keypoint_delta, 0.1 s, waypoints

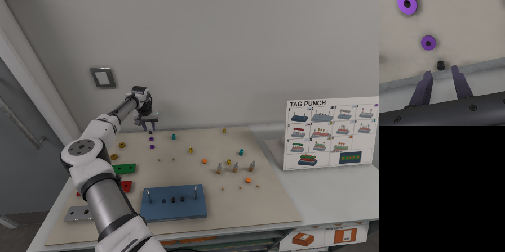R -213 536 645, -1 99 16, -100 0 -8, 34. Base. Head -5 39. Camera 1462, 0 63 78, 100 0 0

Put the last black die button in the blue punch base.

R500515500501499500500499501 B501499500
